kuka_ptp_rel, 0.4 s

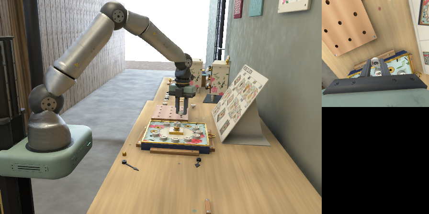R joints -33 35 3 91 -2 54 -34, 504 322 74, 1 0 -100, 94 -33 0, 25. Torso joints 475. Base. Camera 519 -937 453, -8 96 -28, 100 9 3

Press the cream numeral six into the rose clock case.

PTP_REL {A1 7.06, A2 -11.83, A3 2.49, A4 20.24, A5 -0.82, A6 -8.22, A7 -15.67}
GRIP(0.2)
